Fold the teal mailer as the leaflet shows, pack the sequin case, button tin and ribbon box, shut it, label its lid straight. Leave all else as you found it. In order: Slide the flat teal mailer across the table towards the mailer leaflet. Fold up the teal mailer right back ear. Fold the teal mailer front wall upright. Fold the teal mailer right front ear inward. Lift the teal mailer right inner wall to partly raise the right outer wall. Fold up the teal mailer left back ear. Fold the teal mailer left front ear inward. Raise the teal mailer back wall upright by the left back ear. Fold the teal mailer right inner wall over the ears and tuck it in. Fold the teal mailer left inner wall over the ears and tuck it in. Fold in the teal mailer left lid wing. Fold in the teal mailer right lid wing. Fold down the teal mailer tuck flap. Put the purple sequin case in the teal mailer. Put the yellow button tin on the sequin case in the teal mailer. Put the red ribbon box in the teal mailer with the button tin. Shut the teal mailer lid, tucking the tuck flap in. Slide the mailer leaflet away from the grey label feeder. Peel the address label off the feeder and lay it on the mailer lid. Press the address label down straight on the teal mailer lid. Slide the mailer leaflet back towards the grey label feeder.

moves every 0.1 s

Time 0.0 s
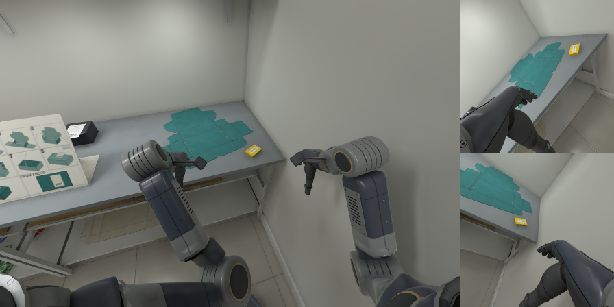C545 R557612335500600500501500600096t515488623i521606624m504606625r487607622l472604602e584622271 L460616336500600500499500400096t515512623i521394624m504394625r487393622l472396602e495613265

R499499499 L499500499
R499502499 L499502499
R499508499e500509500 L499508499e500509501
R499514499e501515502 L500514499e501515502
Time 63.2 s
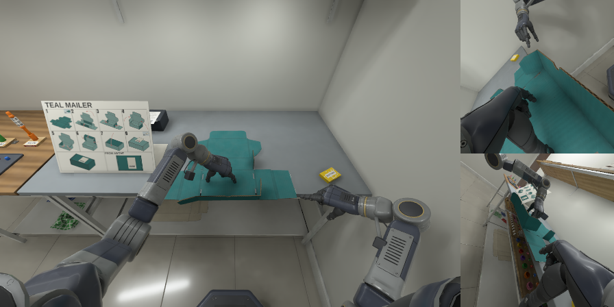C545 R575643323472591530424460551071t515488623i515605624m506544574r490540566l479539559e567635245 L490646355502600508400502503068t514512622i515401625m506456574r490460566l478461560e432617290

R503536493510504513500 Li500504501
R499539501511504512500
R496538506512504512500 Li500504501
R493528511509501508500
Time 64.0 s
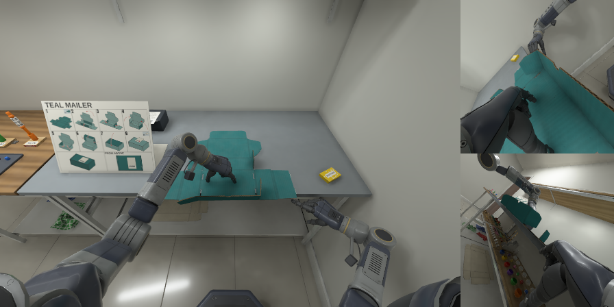C545 R569663331453574549438433542071t515488623i515605624m506544574r490540566l479539559e561636243 L490646355502600508400502503068t514512622i515401625m506456574r490460566l478461560e432618290

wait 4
Li500506501
hold
hold
hold
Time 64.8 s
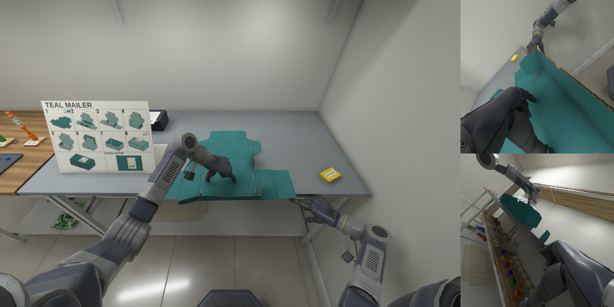C545 R568663332453574549438433542071t515488623i515605624m506544574r490540566l479539559e561636243 L490646355502600508400502503068t514512622i515401625m506456574r490460566l478461560e432618290

hold
Li501507502
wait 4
Li500506501
Li500505501
hold
Li500504501
hold
hold
R500480502500498500500 Li500503500
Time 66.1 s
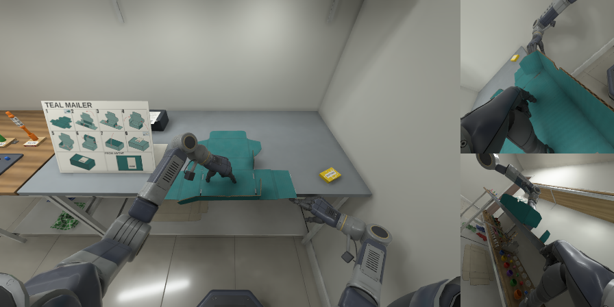C545 R568663332453574549438433542071t515488623i515605624m506544574r490540566l479539559e561636243 L490646355502600508400502503068t514512622i515402626m506456574r490460566l478461560e432618290

R500461504500496500500
R498459505500495500500 Li500502500
R494464506500493500500e517496506
R489466509500492501500i500502499e520495508 Li500503501
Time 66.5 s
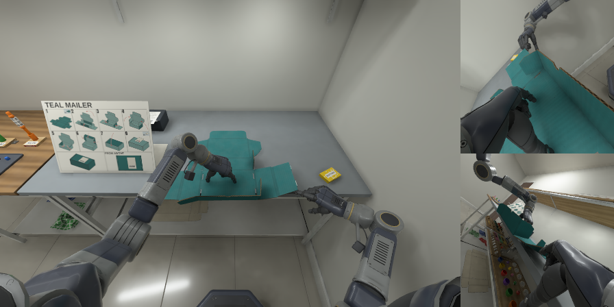C545 R567646334450574545435433537071t515488623i515604624m506544574r490540566l479539559e566635246 L490646355502600508400502503068t514512622i515401625m506456574r490460566l478461560e432618290

R485467512500491501500i500503499
R479469515500489500500 Li500504501
R475472516500487500500i501506498
R470477517500487500500
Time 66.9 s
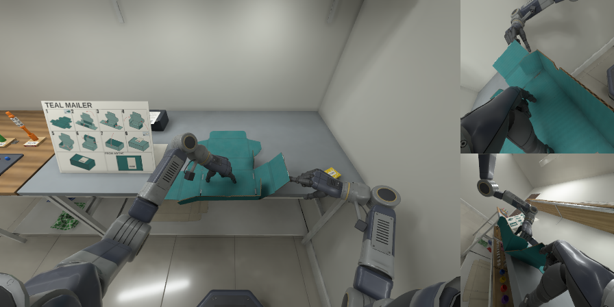C545 R558633340443574536430433526072t515488623i515605624m506544574r490540566l479539559e575632253 L490646355502600508400502503068t514512622i515401626m506456574r490460566l478461560e432618290

R466481517500487500500
R462486518500488501500
R462491517500489500500i499502499 Li501505501
R466494513500492496500
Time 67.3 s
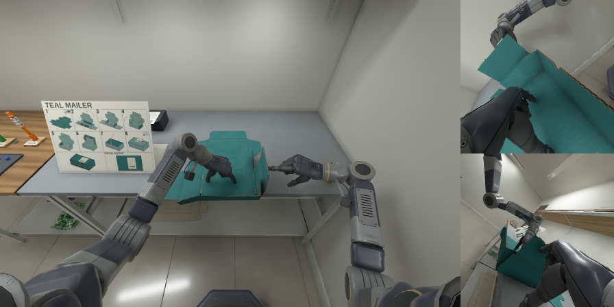C545 R544627346437574525427433514073t515488623i516607623m506544574r490540566l479539559e579627264 L490646355502600508400502503068t514512622i515401626m506456574r490460566l478461560e432618290

R472495509500495493500
R478497506499496491500i500501499
R483498505499498491500e506493510
R490499503 Li500506501
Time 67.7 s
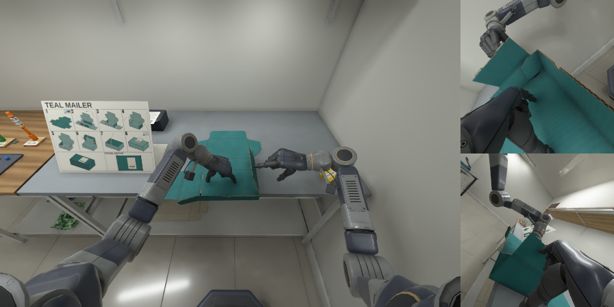C545 R532625349445581519418443508071t515488623i515604624m506544574r490540566l479539559e581624271 L490646355502600508400502503068t514512622i516401625m506456574r490460566l478461560e432618290

R500499501500500498500
R515496499500500496500
R530492497499500492500i500505498 Li500507502
R541493496499500491500
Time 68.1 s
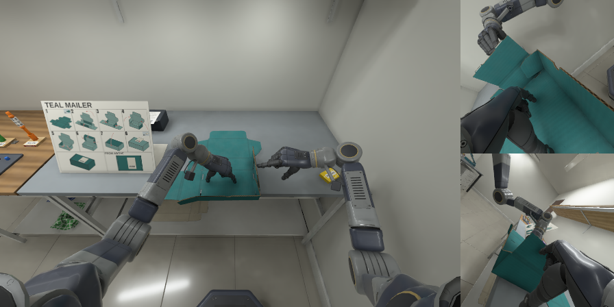C545 R539623349451585519414449508071t515488623i515603624m506544574r490540566l479539559e584622271 L490646355502600508400502503068t514512622i516401625m506456574r490460566l478461560e432618290

R546496495499500491500i500506498
R547500495499500489500
R542503496499500488500i500504499 Li500506501
R525503497499500492500i500499500 Li500505501
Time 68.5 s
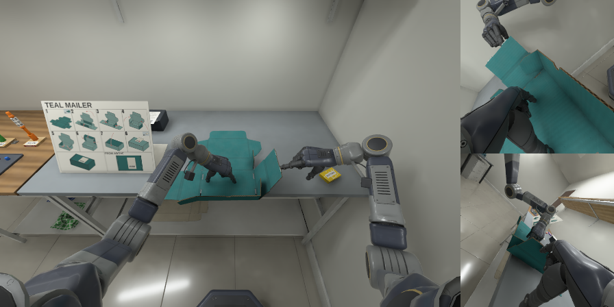C545 R557622347463591518408461508073t515488623i515608623m506544574r490540566l479539559e591617272 L490646355503600508400502503068t514512622i515402626m506456574r490460566l478461560e432618290

R507501499i500497501e507495499
Re504497500 Li500504501
hold
Li500503500
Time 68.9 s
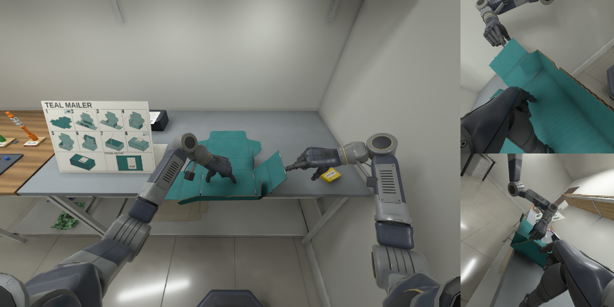C545 R562623347467593517407465509072t515488623i515605624m506544574r490540566l479539559e593616272 L490646355503600508400502503068t514512622i515402626m506456574r490460566l478461560e432618290

hold
Li500502500
hold
Li500503501
hold
Li500504501
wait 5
R500500500
Li501504501
hold
Li501505501
hold
hold
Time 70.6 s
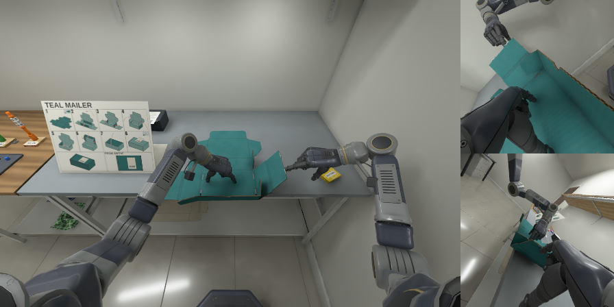C545 R562623346467593517407465509072t515488623i515605624m506544574r490540566l479539559e593616271 L490646355502600508400502503068t514512622i516401626m506456574r490460566l478461560e432618290

R500489498497499494500 L499502497t504493503i500506502
R501478497495498488500 L496491498499499499500t502483503i499512500
R501473496495498486500e517474515 L484484507501495494500t501482497i500512496
R497474493495498487500e520470512 L469482515503491490500t499488495i500505494
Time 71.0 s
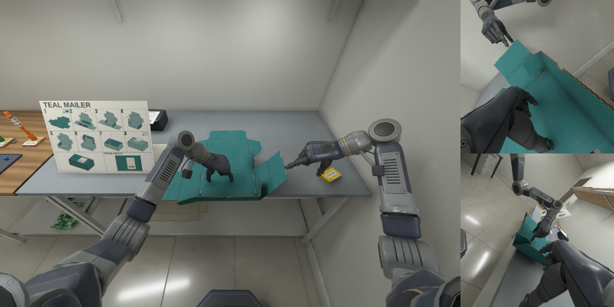C546 R562617345478597512403477508072t515488623i515605624m506544574r490540566l479539559e598609275 L489643354504600507400503502052t516501625i515411627m506456574r490460566l478461560e430617288

R479482493495498490500e515474511 L463486517504489489500t499492489i500506485
R458491495496498493500e503484515 L463491518504489488500t500490487i500507488
R449496497496498494500e492491519 L464496520504490488500t501487497i501510497m500500498r500500498l501500499
R448496497496499495500e486493522 L465498520504490489500t499500498i500501497m500501500r500500499l501500500
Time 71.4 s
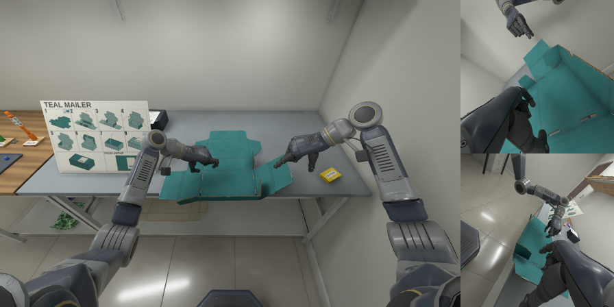C545 R551611343492600505401492506072t515488623i515605624m506544574r490540566l479539559e600601282 L474638363519597515403521486032t516486612i515421612m506456574r490460566l478461560e425619285

R449496496496499495500e484492524 L468494519504489489500t499500498i500500499
R450496495496499495500 L471491518504489489500t500493494i501507496m500500498r500500499l500500498
R452499495497499495500 L475495518506490488500t500501497i500500496m500499500r500500501l500500501
R453505495496499495500 L479501520509491487500t500500501i500501499r500500501l500500501
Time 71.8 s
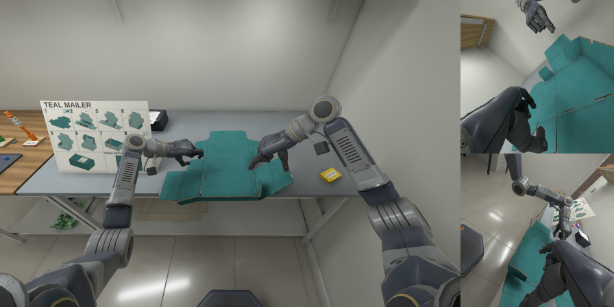C546 R527609341501600498400502505072t515488623i515605624m506544574r490540566l479539559e592597292 L460635374534590527413541472023t515480609i516427610m506456573r490460565l479461559e424620283

R455514495495499496500 L480505520509491487500t501504498i500496498m500500502l500500501
R458522494495499496500 L482506518509491488500i500498499
R460527494494499496500e476502512 L489514510506495492500
R463529494494499497500e477502510 L497520502t500500499
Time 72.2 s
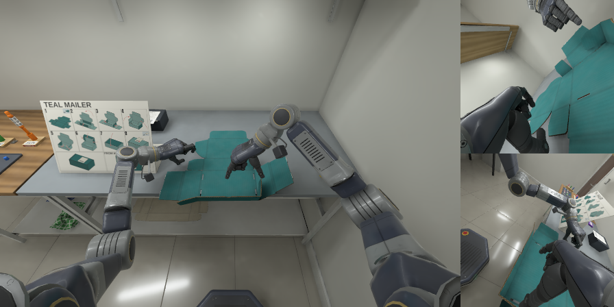C546 R510617338508599490400508503072t515488623i515605624m506544574r490540566l479539559e581597299 L453638381544580541425558469029t516484608i516423608m506456574r490460566l479461560e425621281

R477532496497500498500e483512501 L501513499
R493535497e491520491
R500535498 L501499499
R501533498 L501499499
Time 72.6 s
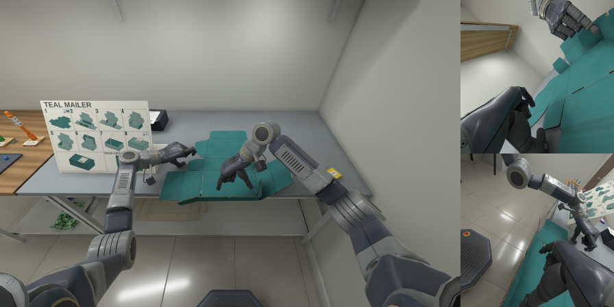C546 R502633337511598486401511502072t515488623i515605624m506544574r490540566l479539559e576603297 L453643382545579541425559469029t516484607i516423608m506456574r490460566l479461560e425621281

R500528499
R500521499
R500511499
hold
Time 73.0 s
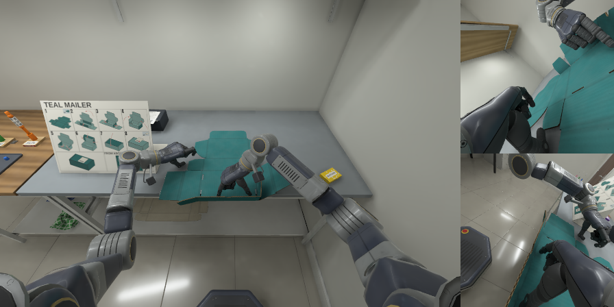C546 R502643337511598486401511502072t515488623i515605624m506544574r490540566l479539559e576608294 L453643382545579541425559469029t516484607i516423608m506456574r490460566l479461560e425621281

R501499499
hold
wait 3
R501498498 L501499498
hold
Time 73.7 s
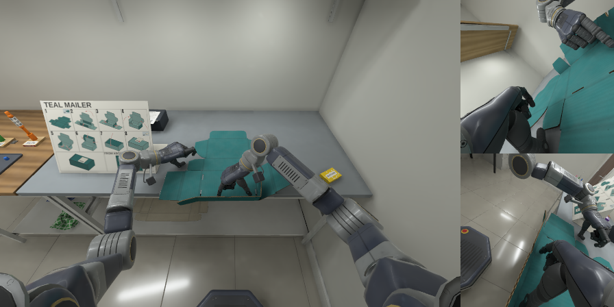C546 R502642337510598486401511502072t515488623i515605624m506544574r490540566l479539559e576608294 L453643382545579541425559469029t516484607i516423608m506456574r490460566l479461560e425621281

hold
L500499499
R500500499
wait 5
R500503499
R500506498 L500499498
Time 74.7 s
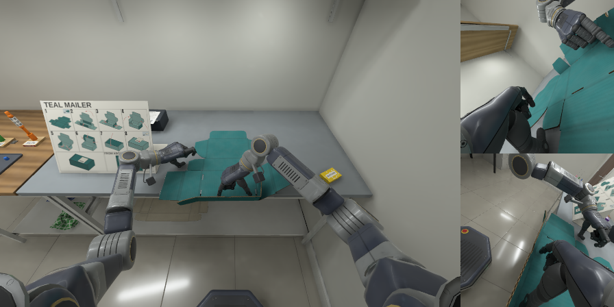C546 R502643337510598486401511502072t515488623i515605624m506544574r490540566l479539559e576608294 L453643381545579541425559469029t516484607i516423608m506456574r490460566l479461560e425621281

R500509498
R501509499
hold
R501505499 L502500500
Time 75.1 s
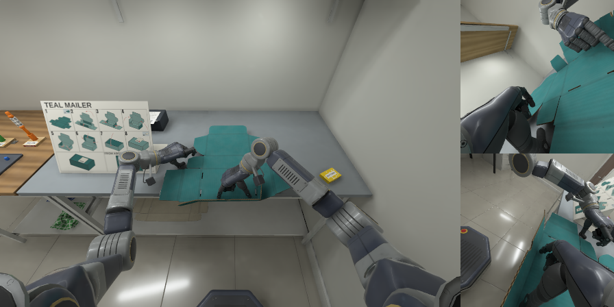C545 R502645337509599486400510502072t515488623i515606623m506544574r490540566l479539559e575609293 L453643381545579541425559469029t516484607i516423608m506456574r490460566l479461560e425621281

L508500500
L514499500
L517499499
R501501500501500499500 L516500499
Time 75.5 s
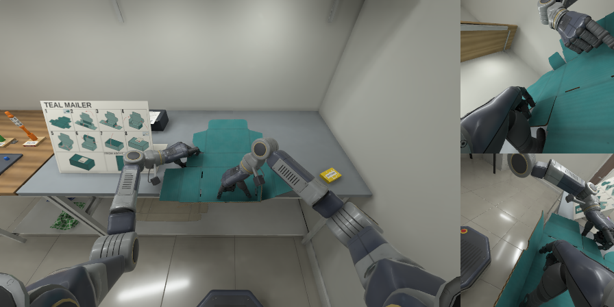C546 R502646337509599486400509502072t515488623i516606624m506544574r490540566l479539559e576609293 L457642382545579541425559469029t516484607i516423608m506456574r490460566l479461560e427622281

R501490505504500502500 L510500499
R501481512508500505500
R497484522511500506500e503493505
R493494529511499504500
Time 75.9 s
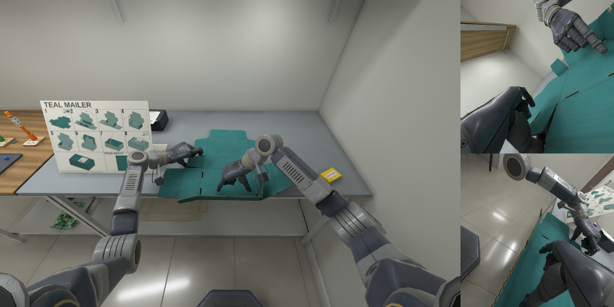C546 R501640343503600497400503503072t515488623i515606624m506544574r490540566l479539559e577608293 L461643381545579541425559469029t516484607i516423608m506456574r490460566l479461560e428623280

R493502527509499502500
R495507520507500501500
R497511510
R499515503 Lt499501499
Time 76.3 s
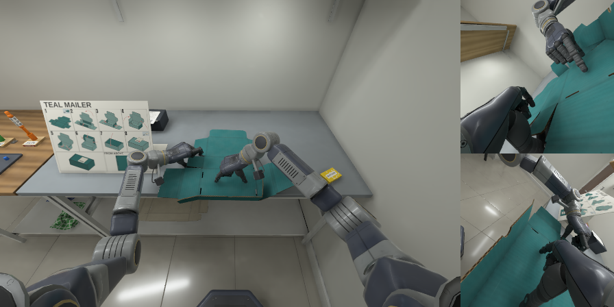C546 R499643352501600507400501502072t515488623i515606624m506544574r490540566l479539559e574607295 L461643381545579541425559469029t516484607i516423608m506456574r490460566l479461560e428623280

R500516499
R501515499 L501498499499500501500e496498501
R501512499 L504495500497500507500
L509491501495501513500
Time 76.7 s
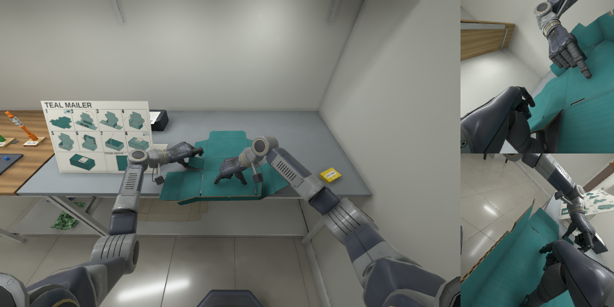C545 R498646354500600508400500502074t514486622i515606623m506544574r490540566l479539559e574609295 L461642382542582540423555468030t515484607i516423608m506456574r490460566l479461560e427622281

Rt501502501 L516488501494502515500
L521487501494503516500
Rt501503501i501499500 L524489500494504516500t501500500
L526492500494505515500
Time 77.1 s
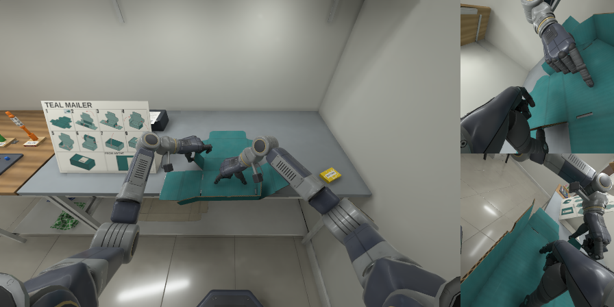C545 R498646354499600508400499502074t515486622i515606623m506544574r490540566l479539559e573609295 L469637382522593530411532468030t515484607i516423608m506456574r490460566l479461560e426617288

Rt501504501 L529497500495506515500
L530503499496507514500t501500499
Rt501505502i501497501 L530510498497507512500
Ri501495502 L528516498497507510500
